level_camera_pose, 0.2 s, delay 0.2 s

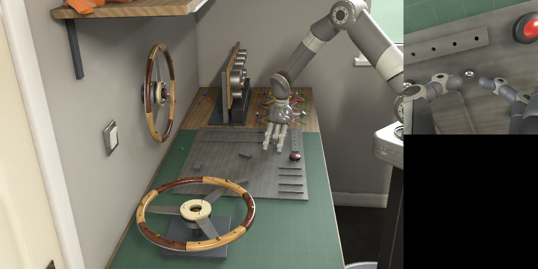R 300 843 1665, -1 100 -2, -44 -3 -90, 27, tips 0 -26 158, 30 124 157, 0 24 160, -30 125 157. Base. Camera 879, -2 43 90, 100 6 0
R575711666499600498456497410027t500500500i500500500m500500500r500500500 B500500500

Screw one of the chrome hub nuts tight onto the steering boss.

R575715666498600497456497410027t500501500
